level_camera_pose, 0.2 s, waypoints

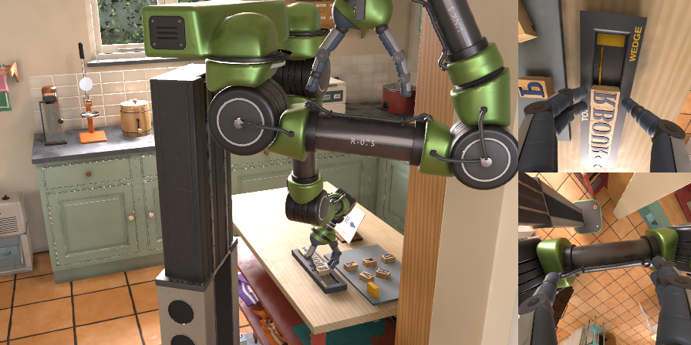R 156 157 859, 0 100 0, 96 0 -27, 126, tips 0 -75 146, 12 74 147, -12 74 147. L 206 926 1650, 2 100 1, -94 2 -33, 48, tips 0 33 145, 12 -32 146, -12 -32 147. Base. Camera 1791, 0 33 94, 100 1 0
R539539465500600500596500473126t500500500i500500500m500500500 L552732663502600501406502467048t500500500i500500500m500500500 B500500500

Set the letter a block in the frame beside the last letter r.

R539539464500600500596500473126 L554729662503600505411505455050t500501500i500499500m500499500
